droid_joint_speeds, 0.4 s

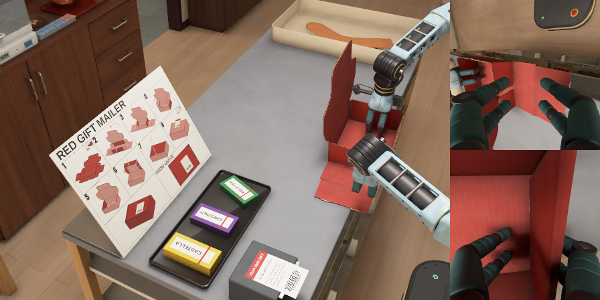R joints 107 24 -116 96 -79 76 -25, 468 -97 860, 0 -11 -99, 2 -99 11, 37, tips 18 -26 130, 19 27 131, -19 28 131, -19 -27 130. L joints 77 82 -76 113 -58 73 118, 413 234 938, 0 -62 -79, -1 79 -62, 40, tips 18 28 131, 19 -28 131, -19 -28 131, -19 28 131. Torso joints 622. Base. Camera 311 1177 1764, 37 -67 -64, -88 -47 -1

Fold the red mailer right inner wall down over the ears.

[-0.03, -0.01, -0.01, -0.03, -0.02, -0.02, -0.01, 0.64, -0.001, -0.003, 0.000, 0.000, 0.000, 0.000, 0.000, 0.000, 0.000, 0.000, 0.003, 0.003, -0.31, 0.07, -0.16, -0.36, 0.46, -0.06, -0.78, 0.64, 0.000, 0.000, 0.000, 0.000, 0.000, 0.000, 0.000, 0.000, 0.000, 0.000, 0.000, 0.000, -0.001, 0.000, 0.000, 0.000]
